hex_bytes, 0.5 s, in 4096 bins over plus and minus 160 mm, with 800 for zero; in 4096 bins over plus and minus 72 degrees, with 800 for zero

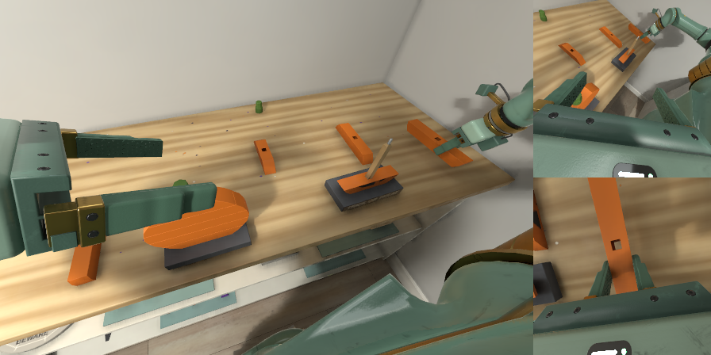R 497 395 425, -12 93 35, 95 0 32, 33. L -93 150 134, 70 50 51, 67 -22 -71, 110. Base. Camera 461, 0 78 63, 100 0 0

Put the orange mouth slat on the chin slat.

84E82D29875C80A9BAFF6800800800800800800000800800800
